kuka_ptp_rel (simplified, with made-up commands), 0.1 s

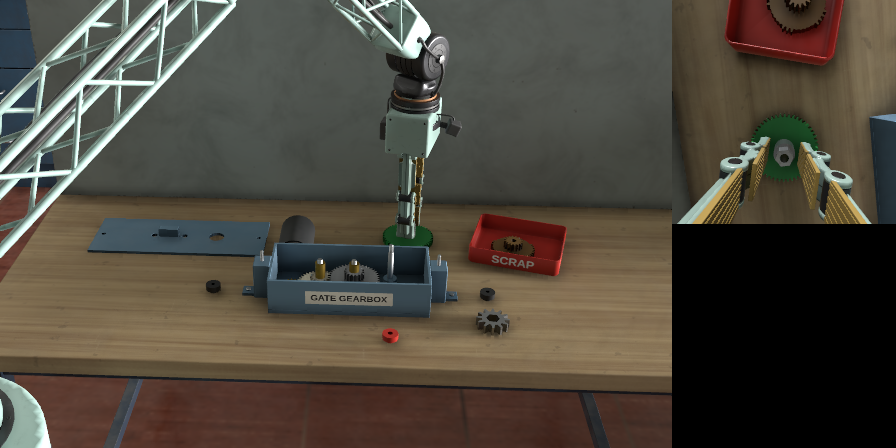R joints 40 54 76 0 49 -116, 747 -606 47, 0 0 -100, -97 25 0, 41. Torso joints 150. Base. Camera -731 -521 884, 87 3 -50, 4 -100 1

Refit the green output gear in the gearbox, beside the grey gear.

PTP_REL {A1 -0.01, A2 0.09, A3 0.04, A4 0.00, A5 -0.14, A6 0.01}
